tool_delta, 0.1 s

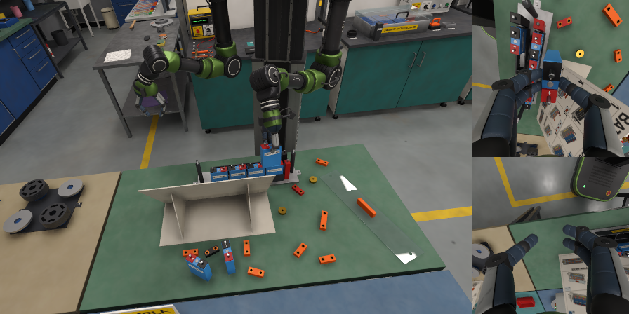R -386 594 924, 0 100 0, 100 0 3, 39, tips 0 -29 146, 12 27 147, -12 27 147. L 79 618 700, 0 100 0, 22 0 -97, 20, tips 0 19 144, 12 -18 147, -12 -18 146. Base. Camera 859, -5 69 73, 100 7 0

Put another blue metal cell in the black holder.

R500500500500500500499t500500500i500500500m500500500 L477432508500500510485t500473487i500523490m500523490 B500500500
